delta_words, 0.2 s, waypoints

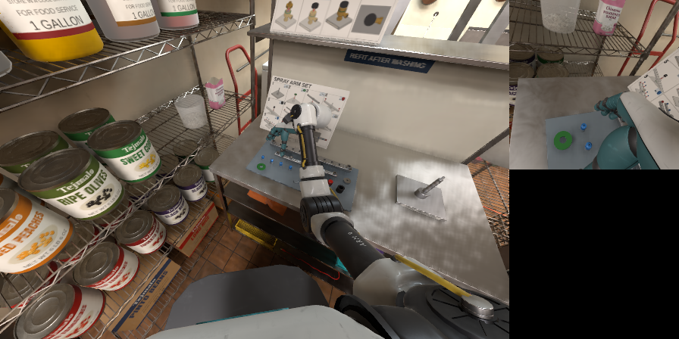R 89 488 559, -30 94 -15, -43 0 90, 96, tips 15 -12 123, 21 106 124, 4 106 125, -13 107 122, -28 104 102. Base. Camera 1524, 0 76 65, 100 0 0

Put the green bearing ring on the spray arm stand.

R right 1 tipaway 0 B505500537
